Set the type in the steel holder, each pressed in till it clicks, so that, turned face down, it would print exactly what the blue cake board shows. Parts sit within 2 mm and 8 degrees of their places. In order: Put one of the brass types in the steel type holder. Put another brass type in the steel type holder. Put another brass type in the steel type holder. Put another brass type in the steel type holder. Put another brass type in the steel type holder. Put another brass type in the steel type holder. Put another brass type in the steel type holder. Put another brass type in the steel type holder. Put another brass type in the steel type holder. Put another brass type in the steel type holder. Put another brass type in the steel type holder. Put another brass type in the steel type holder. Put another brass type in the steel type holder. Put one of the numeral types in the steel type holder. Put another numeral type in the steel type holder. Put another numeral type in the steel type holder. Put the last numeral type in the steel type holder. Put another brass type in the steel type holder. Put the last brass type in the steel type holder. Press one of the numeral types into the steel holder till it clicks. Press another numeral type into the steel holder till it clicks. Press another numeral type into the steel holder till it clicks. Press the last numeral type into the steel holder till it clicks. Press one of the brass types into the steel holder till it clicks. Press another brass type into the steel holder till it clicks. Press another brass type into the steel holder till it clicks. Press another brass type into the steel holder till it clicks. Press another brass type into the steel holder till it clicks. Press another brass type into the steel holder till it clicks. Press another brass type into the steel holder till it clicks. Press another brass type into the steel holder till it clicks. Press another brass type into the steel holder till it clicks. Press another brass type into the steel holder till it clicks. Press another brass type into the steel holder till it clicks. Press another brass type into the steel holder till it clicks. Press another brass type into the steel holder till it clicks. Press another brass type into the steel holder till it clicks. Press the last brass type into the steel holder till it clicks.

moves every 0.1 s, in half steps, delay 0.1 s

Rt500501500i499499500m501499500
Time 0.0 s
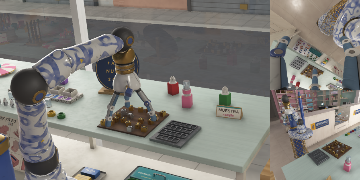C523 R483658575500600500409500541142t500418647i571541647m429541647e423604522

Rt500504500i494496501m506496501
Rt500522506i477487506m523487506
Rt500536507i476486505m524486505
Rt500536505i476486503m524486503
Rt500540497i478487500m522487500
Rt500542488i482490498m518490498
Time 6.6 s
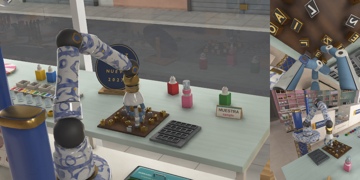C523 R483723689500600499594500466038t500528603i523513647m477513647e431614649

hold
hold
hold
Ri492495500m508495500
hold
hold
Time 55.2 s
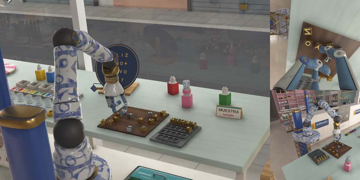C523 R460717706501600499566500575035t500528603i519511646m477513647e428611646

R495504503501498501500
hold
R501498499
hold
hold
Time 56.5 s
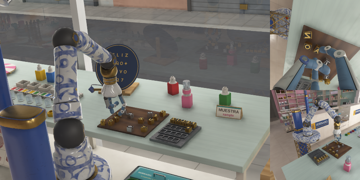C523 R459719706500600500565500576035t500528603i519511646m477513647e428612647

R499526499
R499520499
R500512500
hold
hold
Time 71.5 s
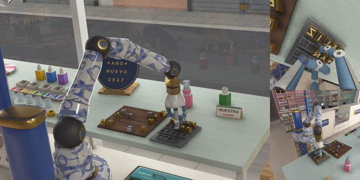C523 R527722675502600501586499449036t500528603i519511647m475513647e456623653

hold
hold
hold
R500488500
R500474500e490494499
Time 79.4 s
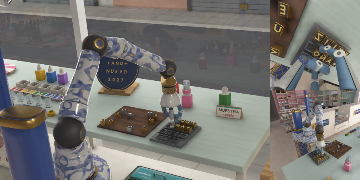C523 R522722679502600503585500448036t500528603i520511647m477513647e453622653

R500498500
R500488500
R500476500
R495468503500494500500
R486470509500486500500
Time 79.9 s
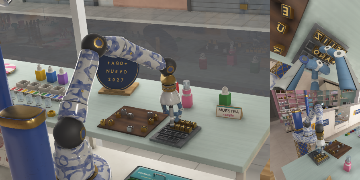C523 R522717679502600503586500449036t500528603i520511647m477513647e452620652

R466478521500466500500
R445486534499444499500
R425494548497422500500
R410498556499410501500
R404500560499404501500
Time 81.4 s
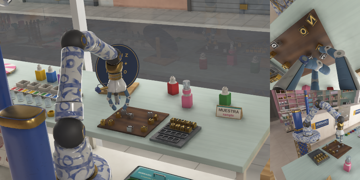C523 R464717716501600500502500600036t500528603i520511647m477513647e434616652

R495504503
R500500500
R500500500500500500500
R501502499
R501512496
R501522496500502500500
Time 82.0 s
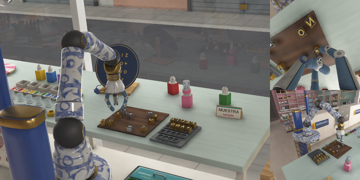C523 R463719716500600500500500600036t500528603i520511647m477513647e435616652

R501526496
R501522499
R500512500
R500504500
hold
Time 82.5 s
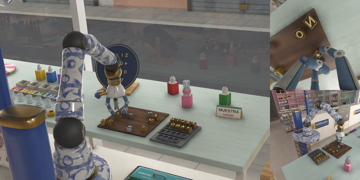C523 R463723716500600500501500600036t500528603i520511647m477513647e435617654

hold
Ri495497500m508496500
hold
hold
Ri495498499m508496499
Ri493498498m512495497
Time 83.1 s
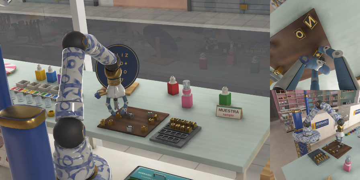C523 R463723716500600500501500600031t500528603i518509648m481510648e435617654

Ri490497496m515494495
Ri487498495m516494493
Ri484498493m517496492
Ri482499492m517498491
hold
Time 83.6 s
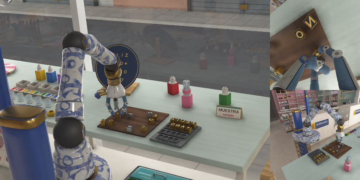C523 R463723716500600500501500600028t500528603i518508647m484507647e435617654

hold
hold
R500480500
R501462499
R505452497500498500500
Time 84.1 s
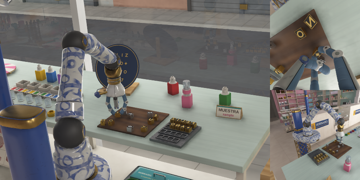C523 R463720716500600500501500600028t500528603i518508647m483507647e435616652

R512454492500492500500
R536464481500482500500
R562478464500470500500
R588488449500456500500
R603496438500448500500
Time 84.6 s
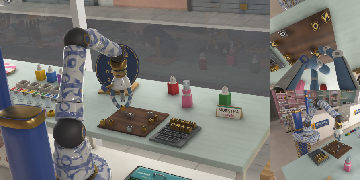C523 R475712709500600500479500598028t500528603i518508647m483507647e441612646

R609500434500444500500
R612500431500442500500e550498477
R612500431500442500500
R611500432500442497500
R604502437500446497500
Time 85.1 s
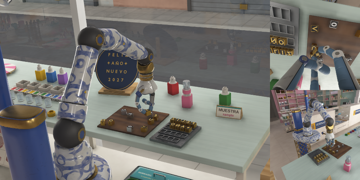C523 R504712691500600500433500574028t500528603i518508647m483507647e455612639

R593502443501452499500
R570502458500464500500
R542504473500478500500
R518502489499490499500
R505500497500496497500
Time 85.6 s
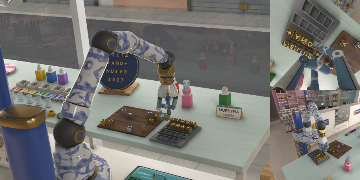C523 R520713681499600500415500553028t500528603i518508647m483507647e464614636

hold
hold
R500518500500498503500
R501536499499498507500
R501538499499498507500
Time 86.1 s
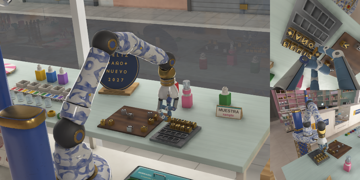C523 R520715681499600500414499552028t500528603i518508647m483507647e465614636

R500528500
R499518499
R500514500
hold
hold
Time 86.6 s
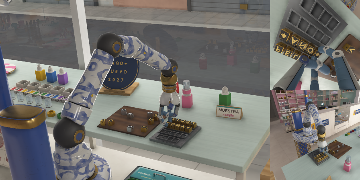C523 R520722681496600499414497551028t500528603i518508647m483507647e468617638

hold
Ri508505500m494503500
Ri512507500m491505500
Ri512507499m490506500
Ri506503500m496503500
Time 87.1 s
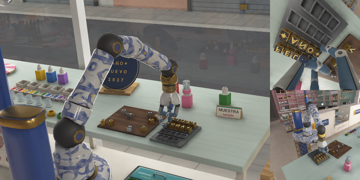C523 R520722681496600500414497551040t500528603i527514647m478511646e468617638

Ri498499500m500501501
Ri494497501m503498502
Rm506496502
Rm507495502
Rm504497500
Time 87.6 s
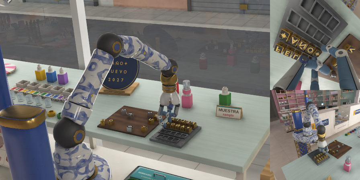C523 R520722681497600500414497551034t500528603i524512647m482508648e468617638

Rm500501499
Rm496505498
Rm491508498
Rm497503498
R500498500m500500499
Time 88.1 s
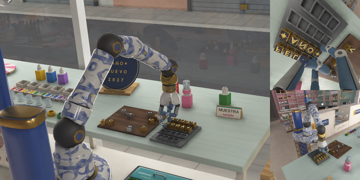C523 R520722681496600500414497551037t500528603i523512647m478512646e468617638

R500488500m503497501
R497476500i500501499m502498501
R490470502m501499501
R479472506500498500500
R451478516500492500500m500501500
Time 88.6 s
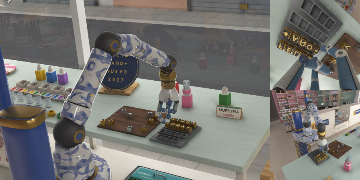C523 R518716681497600500414497551036t500528603i523513647m480511647e465615636

R421486526501488499500
R392494535500486497500
R371498540499484499500
R364498542500482500500
R364498542500482500500e439482502
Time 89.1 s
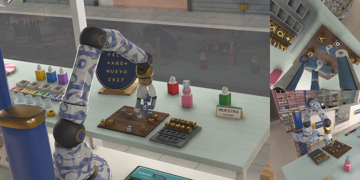C523 R490715691499600500408499539036t500528603i523513647m480511647e452608635

R364500542500482500500
R364502542500482500500
R375506539500484500500
R386510535500486500500
R415514526500490500500
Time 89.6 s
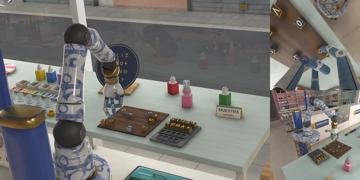C523 R456716701500600500403500524036t500528603i523513647m480512647e439606638

R449514516500492500500
R476508506501496501500
hold
R500500500
hold
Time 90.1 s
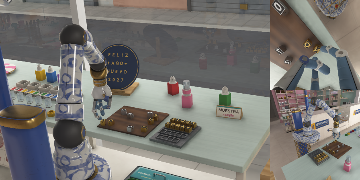C523 R449718703500600500402500521036t500528603i523513647m480512647e437607639

hold
hold
R504512498
R507524498
R506526500
R501520499
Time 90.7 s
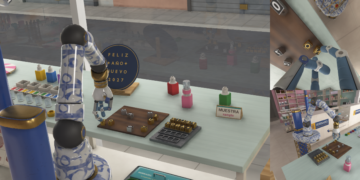C523 R450721703500600500402500521036t500528603i523513647m480512647e438608641

R500512500
R500504500
hold
hold
Ri492496500m505497500
hold
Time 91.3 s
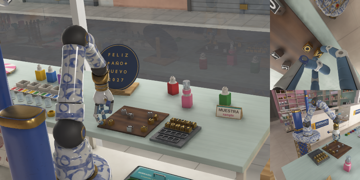C523 R450723703500600500402500521036t500528603i523513647m480511647e438609642

hold
Ri492496499m506497499
Ri489495498m508497498
Ri486494496m511497496
Ri484495494m513497495
